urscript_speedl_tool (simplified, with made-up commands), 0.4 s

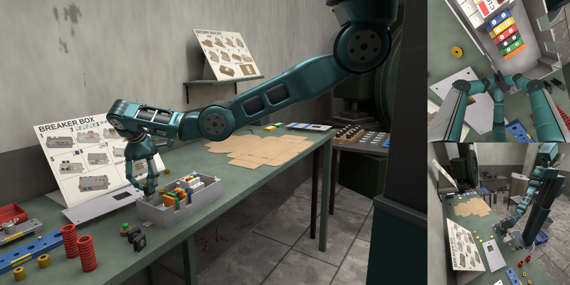R -225 351 808, 6 100 -6, -19 -5 -98, 14, tips 0 -14 149, 17 10 152, -11 6 150. Base. Camera 433, -1 27 96, 100 6 0

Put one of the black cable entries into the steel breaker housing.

speedl(in_tool([-0.001, 0.001, 0.029, 0.00, 0.00, 0.00]), a=5)
rq_move(254)
set_thumb([0.000, 0.000, 0.000])
set_index([0.000, 0.000, 0.000])
set_middle([0.000, 0.000, 0.000])
set_base([0.000, 0.000, 0.000])
